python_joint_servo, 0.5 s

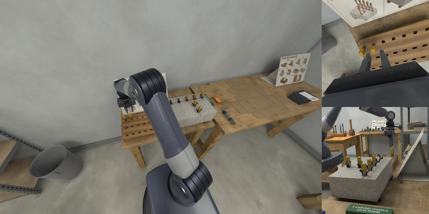R joints -23 48 65 0 66 23, 568 211 106, 0 0 -100, 0 -100 0, 28. Torso joints 494. Base. Camera 18 133 699, 65 -19 -74, -27 -96 0
arm.servo_j([-0.393, 0.846, 1.140, 0.000, 1.152, 0.396])
arm.gripper.move(0.028)
torso.move(0.494)
base.move(0.000, 0.000, 0.000)

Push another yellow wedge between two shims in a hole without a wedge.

arm.servo_j([-0.404, 0.866, 1.139, 0.004, 1.130, 0.405])
